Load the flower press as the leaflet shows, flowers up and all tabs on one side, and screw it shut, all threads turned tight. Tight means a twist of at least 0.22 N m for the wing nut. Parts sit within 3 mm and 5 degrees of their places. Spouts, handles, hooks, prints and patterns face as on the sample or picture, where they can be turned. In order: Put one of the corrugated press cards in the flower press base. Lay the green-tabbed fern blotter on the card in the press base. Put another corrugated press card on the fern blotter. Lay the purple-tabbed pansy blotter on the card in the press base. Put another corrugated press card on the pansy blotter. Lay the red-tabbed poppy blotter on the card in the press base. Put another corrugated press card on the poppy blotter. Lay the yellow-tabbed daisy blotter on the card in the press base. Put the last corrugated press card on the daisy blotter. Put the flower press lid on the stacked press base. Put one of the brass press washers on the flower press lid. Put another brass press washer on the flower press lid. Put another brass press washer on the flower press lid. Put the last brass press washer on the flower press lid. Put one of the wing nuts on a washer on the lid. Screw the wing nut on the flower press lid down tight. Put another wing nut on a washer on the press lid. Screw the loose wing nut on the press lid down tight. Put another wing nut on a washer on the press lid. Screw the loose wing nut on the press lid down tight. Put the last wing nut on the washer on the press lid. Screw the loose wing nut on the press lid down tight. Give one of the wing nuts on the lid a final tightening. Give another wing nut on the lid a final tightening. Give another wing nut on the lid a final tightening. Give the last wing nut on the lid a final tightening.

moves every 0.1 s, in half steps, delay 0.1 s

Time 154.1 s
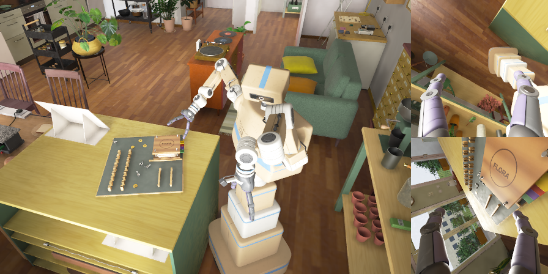C539 R448764589441552438556582515126t500425646i500574647e521697669 L530700406500600500463500593126t500575646i500426647e563641450

B484485579
B484485582
B484485582
B484485581
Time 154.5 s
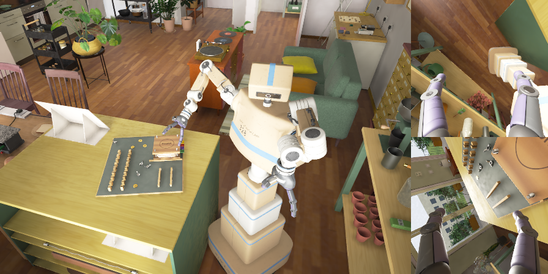C539 R443764569456552427551582527126t500425646i500574647e496697663 L563700408500600500443500582126t500575646i500426647e585641458

B484485579
B485486574
B487487568
B488488559
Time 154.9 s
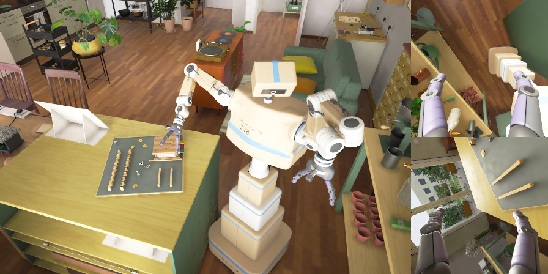C539 R442764548473552419543582538126t500425646i500574647e473697651 L595700418500600500426500567126t500575646i500426647e606641472

B490490551
B492493541
B494495529
B496497516
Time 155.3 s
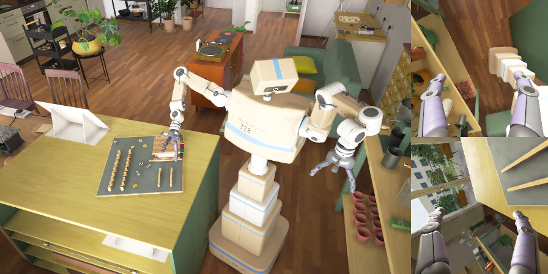C539 R444764534486552415537582544126t500425646i500574647e458697641 L615700429500600500417500556126t500575646i500426647e617641484

hold
hold
hold
hold
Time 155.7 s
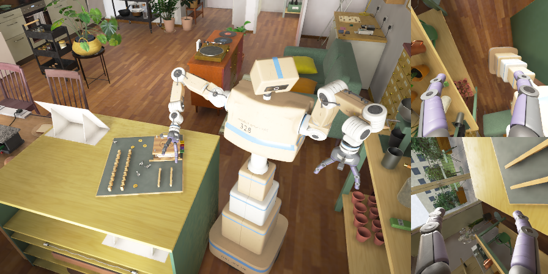C539 R444764531488552415536582545126t500425646i500574647e456697639 L618700431500600500415500553126t500575646i500426647e619641486

hold
R488506497507518495500t500505500i500495500
R468518491516538489500t500512500i500488500
R452532483523556481500t500512500i500488500
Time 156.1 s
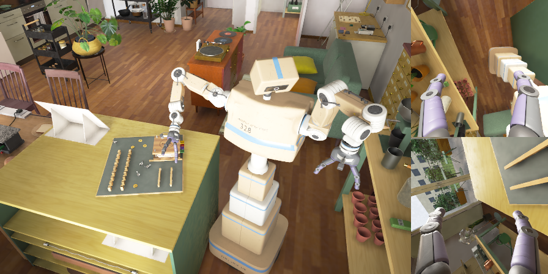C539 R443764531486553417539581545126t500426646i500573647e456698638 L618700431500600500415500553126t500575646i500426647e619641486

R439540481526568476500t500510500i500489500
R432542478523576472500t500507500i500489500
R426540480521578468500t500505500i500489500
R426540480517578466500t500505500i500489500
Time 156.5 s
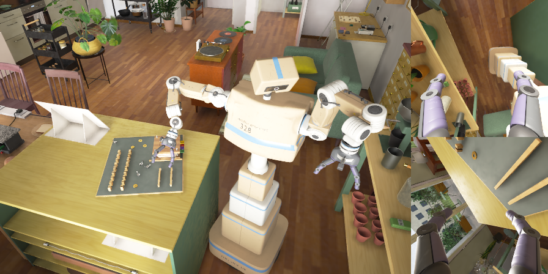C539 R431773528464570438569565532102t500440647i500558647e447709625 L618700431500600500415500553126t500575646i500426647e619641486

R425542482514580464500t500506500i500489499
R428544481509580461500t500507500i500489495e482532376
R429544482503578460500t500508500i500488490e492512387
R428544484497578461500t500508500i500487485e498504401
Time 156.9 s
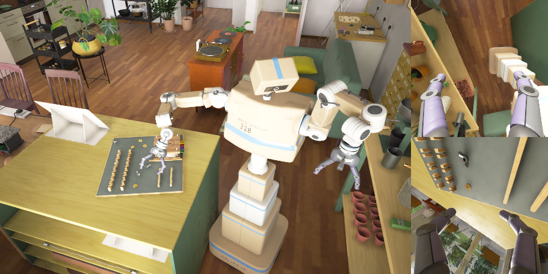C539 R415782524458584467590542492081t500447647i500544646e440719600 L618700431500600500415500553126t500575646i500426647e619641486

R426544484492578465500t500508496i500489488e504506405
R430542485487574467500t500508493i500490493
R435540485482570471500t500508490i500497497
R444534488483558478500t500512487i500496499
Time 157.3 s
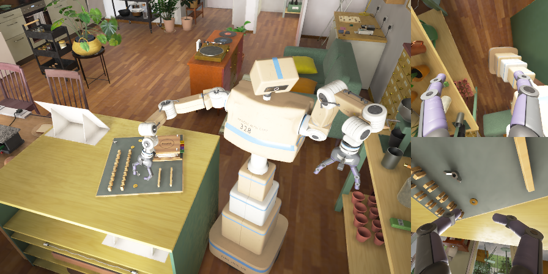C539 R400792520469593483581516443055t500458643i500529631e441720582 L618700431500600500415500553126t500575646i500426647e619641486

R457524494486544485500t500511490i500497500
R478512499491526492500t500509494
Rt500506498
Rt500497504i500494498
